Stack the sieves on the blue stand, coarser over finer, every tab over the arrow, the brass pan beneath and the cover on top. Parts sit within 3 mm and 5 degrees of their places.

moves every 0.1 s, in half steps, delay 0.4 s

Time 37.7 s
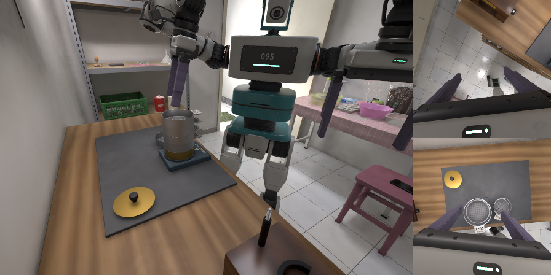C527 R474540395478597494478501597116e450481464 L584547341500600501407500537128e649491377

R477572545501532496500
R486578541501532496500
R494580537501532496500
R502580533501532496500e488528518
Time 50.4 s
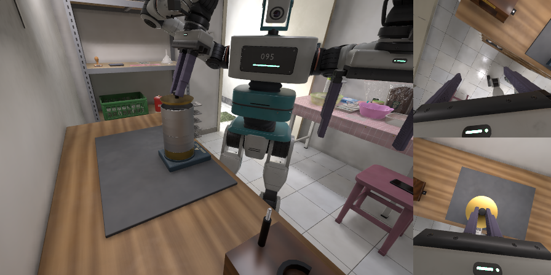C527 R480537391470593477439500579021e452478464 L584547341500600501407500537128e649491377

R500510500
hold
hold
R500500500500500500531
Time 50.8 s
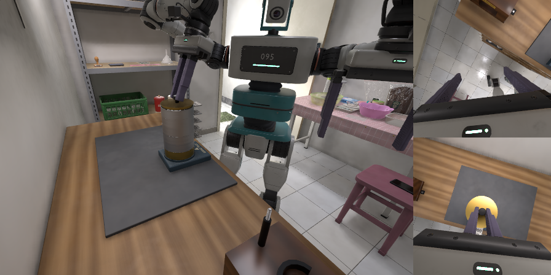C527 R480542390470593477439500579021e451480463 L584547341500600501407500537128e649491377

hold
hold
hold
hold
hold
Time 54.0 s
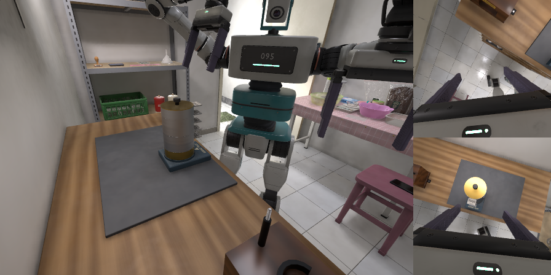C527 R494521414470592476439501579128e455468475 L584547341500600501407500537128e649491377

done
